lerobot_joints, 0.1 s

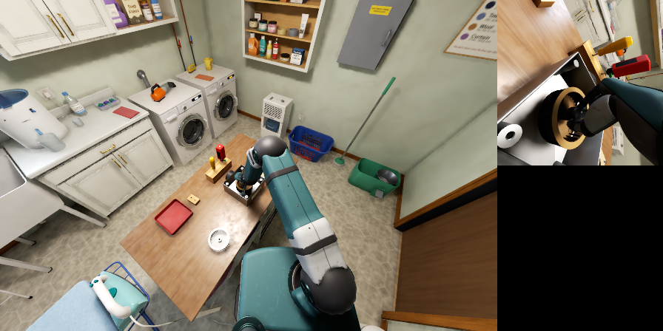R joints -25 64 98 -20 -36, 590 240 77, 25 -27 -93, 60 80 -7, 12, tips 16 28 124, 15 66 125, 7 44 63. Torso joints 869. Base. Camera 17 178 955, 63 4 -78, 6 -100 0
{"j1.pos": -25.1, "j2.pos": 63.6, "j3.pos": 98.4, "j4.pos": -20.1, "j5.pos": -35.7, "grip.pos": 12, "thumb_x.pos": 16.0, "thumb_y.pos": 28.4, "thumb_z.pos": 123.9, "index_x.pos": 15.0, "index_y.pos": 65.6, "index_z.pos": 124.9, "middle_x.pos": 6.8, "middle_y.pos": 44.4, "middle_z.pos": 63.5, "t1.pos": 868.9, "forward.pos": 0.0, "left.pos": 0.0, "turn_left.pos": 0.0}

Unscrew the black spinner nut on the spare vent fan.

{"j1.pos": -26.5, "j2.pos": 66.0, "j3.pos": 103.9, "j4.pos": -38.7, "j5.pos": -57.7, "grip.pos": 0, "thumb_x.pos": 16.0, "thumb_y.pos": 39.4, "thumb_z.pos": 120.9, "index_x.pos": 17.0, "index_y.pos": 53.6, "index_z.pos": 121.9, "middle_x.pos": 6.8, "middle_y.pos": 45.1, "middle_z.pos": 63.2, "t1.pos": 868.9, "forward.pos": 0.0, "left.pos": 0.0, "turn_left.pos": 0.0}
